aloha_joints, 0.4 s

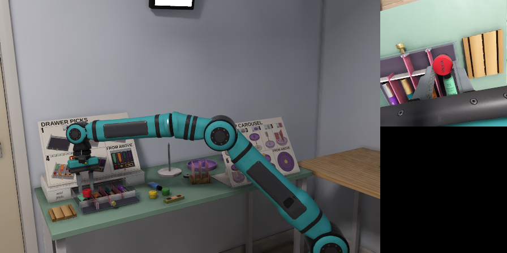R joints -35 38 57 6 89 54, 815 562 93, -12 4 -99, 33 94 0, 33. Base. Camera -419 1305 618, 66 -73 -20, -75 -67 -2
[-0.617, 0.664, 0.987, 0.099, 1.558, 0.946, 0.30, 0.000, 0.000, 0.000]

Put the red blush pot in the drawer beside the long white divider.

[-0.618, 0.663, 1.035, 0.092, 1.506, 0.951, 0.26, 0.000, 0.000, 0.000]
